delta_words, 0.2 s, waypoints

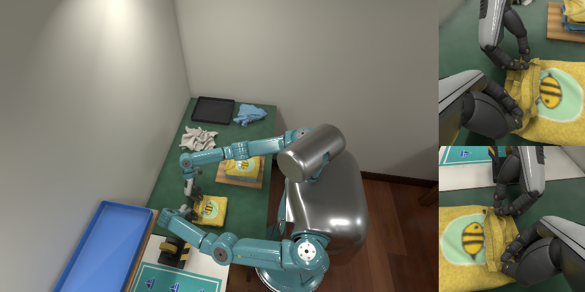R -157 1163 579, 60 79 -12, -63 37 -68, 0, tips 14 43 122, 22 55 124, 3 55 123. L -178 1162 466, 60 79 -11, 33 -38 -86, 0, tips 13 -42 123, 21 -54 125, 4 -52 124. Base. Camera 1195, -4 78 62, 100 5 0

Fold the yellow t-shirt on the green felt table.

R left 1 open 1t502497500i499501500m501503501 L right 0t502502500i499499499m500495500
